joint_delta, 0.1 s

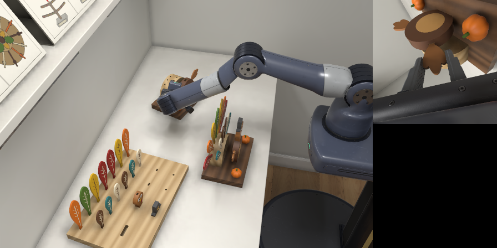R joints -5 85 38 -69 74 41, 714 -148 109, 12 -89 -44, 15 45 -88, 37. Torso joints 577. Base. Camera 377 1083 1096, 17 -72 -68, -97 -23 0

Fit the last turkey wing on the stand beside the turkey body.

R502502499501499500463 B500500500
